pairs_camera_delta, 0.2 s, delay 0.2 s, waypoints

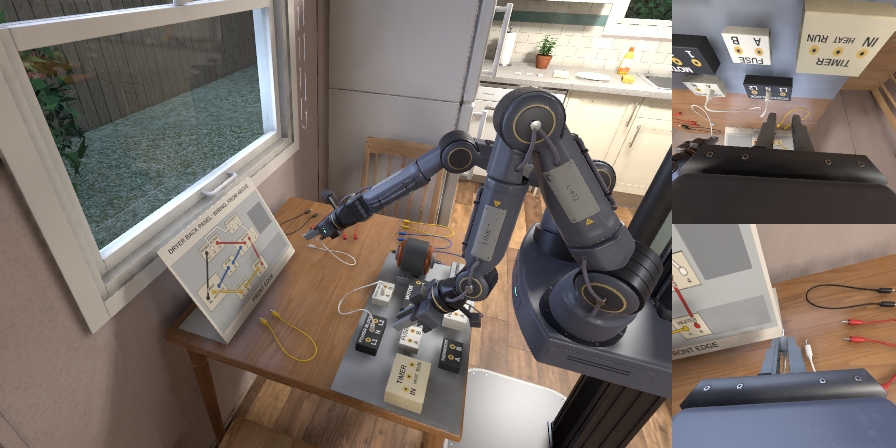R -86 36 1284, -71 38 59, 43 -43 79, 10. L 151 226 909, -56 52 64, -39 51 -76, 22. Base. Camera 837, 2 -83 -56

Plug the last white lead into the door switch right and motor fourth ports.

R: position x=+8 y=-68 z=-49 rotation rx=-19.3 ry=+10.8 rz=+11.0 grip=-10 | L: position x=+0 y=+0 z=+0 rotation rx=-0.1 ry=+0.8 rz=+0.6 | base forward=+0 left=+0 turn_left=+0.0
